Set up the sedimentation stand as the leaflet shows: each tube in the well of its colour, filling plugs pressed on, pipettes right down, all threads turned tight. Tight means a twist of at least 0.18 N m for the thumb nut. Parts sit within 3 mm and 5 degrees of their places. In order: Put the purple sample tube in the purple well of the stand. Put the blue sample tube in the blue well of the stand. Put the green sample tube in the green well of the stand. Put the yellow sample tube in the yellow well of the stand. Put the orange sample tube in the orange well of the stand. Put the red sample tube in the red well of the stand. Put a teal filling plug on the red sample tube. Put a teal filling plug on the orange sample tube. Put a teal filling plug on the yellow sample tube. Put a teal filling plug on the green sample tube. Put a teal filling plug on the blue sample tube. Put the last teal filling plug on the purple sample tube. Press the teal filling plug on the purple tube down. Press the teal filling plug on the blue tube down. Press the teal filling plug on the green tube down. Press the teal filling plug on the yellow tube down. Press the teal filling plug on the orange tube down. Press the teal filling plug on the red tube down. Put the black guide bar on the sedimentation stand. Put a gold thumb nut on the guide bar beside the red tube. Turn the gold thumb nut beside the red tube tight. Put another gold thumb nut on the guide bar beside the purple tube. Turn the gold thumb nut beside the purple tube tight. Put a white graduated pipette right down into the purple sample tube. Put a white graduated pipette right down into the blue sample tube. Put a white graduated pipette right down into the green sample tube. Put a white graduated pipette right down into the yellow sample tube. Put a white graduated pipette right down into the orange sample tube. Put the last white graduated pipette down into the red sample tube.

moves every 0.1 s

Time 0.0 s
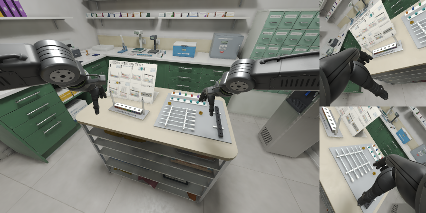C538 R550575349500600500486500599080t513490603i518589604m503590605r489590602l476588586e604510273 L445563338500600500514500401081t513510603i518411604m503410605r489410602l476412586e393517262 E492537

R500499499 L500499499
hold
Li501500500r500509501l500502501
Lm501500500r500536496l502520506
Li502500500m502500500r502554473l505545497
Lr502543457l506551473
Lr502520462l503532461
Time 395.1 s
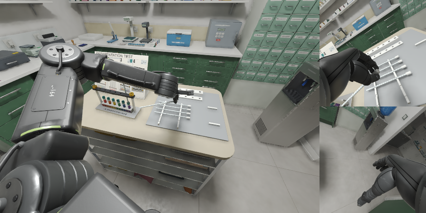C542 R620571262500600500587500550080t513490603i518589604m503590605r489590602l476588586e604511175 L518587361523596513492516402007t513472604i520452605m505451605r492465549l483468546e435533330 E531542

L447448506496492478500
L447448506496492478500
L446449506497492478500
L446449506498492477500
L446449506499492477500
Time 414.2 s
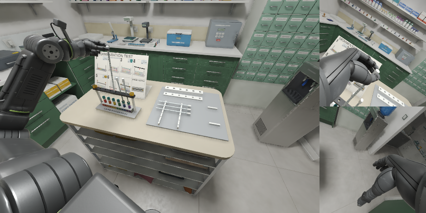C542 R621570262500600500587500550080t513490603i518589604m503590605r489590602l476588586e604511175 L443536384587528540541501409008t513471604i520451605m505451605r492466549l483468545e391573292 E531542

L473510522504494490500e502510497
L483511513502496494500
L492509506
hold
L499502499500499499500
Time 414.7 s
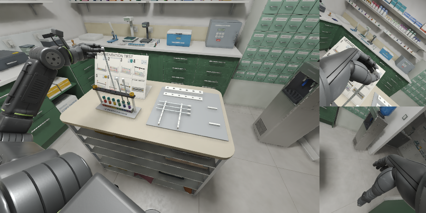C542 R621571262500600500587500550080t513490603i518589604m503590605r489590602l476588586e604511175 L435539390587518545546500411008t513471604i520451605m505451605r492466549l483468545e391576290 E531542

hold
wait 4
L501498498
hold
hold
L501499498
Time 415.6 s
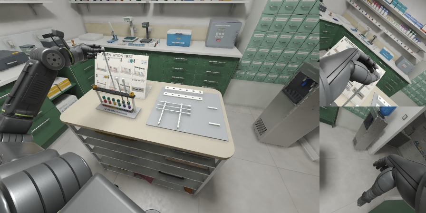C542 R621571262500600500587500550080t513490603i518589604m503590605r489590602l476588586e604511175 L435539390587518546546500411008t513471604i520451605m505451605r492466549l483468545e391576290 E531542

hold
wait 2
L499503498501500500500
L497507499
L497509499
L498508499501500500500
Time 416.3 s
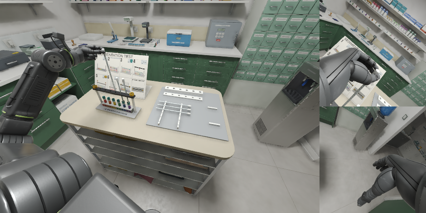C542 R621571262500600500587500550080t513490603i518589604m503590605r489590602l476588586e604511175 L435541390587518546546500411008t513471604i520451605m505451605r492466549l483468545e391577289 E531542

hold
hold
hold
hold
L499500498
L499501498
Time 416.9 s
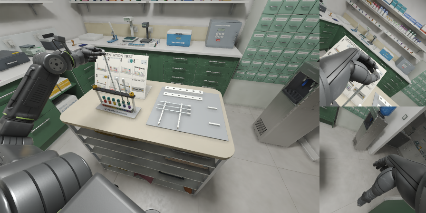C542 R621571262500600500587500550080t513490603i518589604m503590605r489590602l476588586e604511175 L435543390587517546546501411008t513471604i520451605m505451605r492466549l483468545e391578289 E531542

L499503498
L500504499
L500506499
L500509499
L500513498
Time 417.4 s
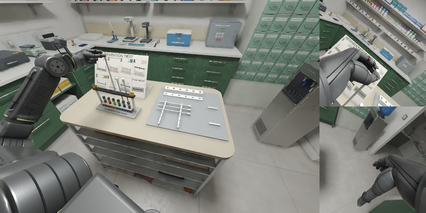C542 R621571262500600500587500550080t513490603i518589604m503590605r489590602l476588586e604511175 L435545390587517546546501411008t513471604i520451605m505451605r492466549l483468545e391579288 E531542

L500517498e501510494
L499521498e502512493
L499524498e502513492
L500524499e502511492
L500523499e502510493
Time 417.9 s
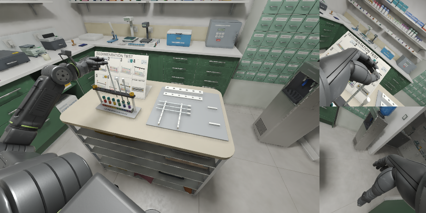C542 R621570262500600500587500550080t513490603i518589604m503590605r489590602l476588586e604511175 L435554390587517546547501411008t513471604i520451605m505451605r492466549l483468545e392583285 E531542

L500519498
L500518498
L500520498
L500524499
L500529499e503511492
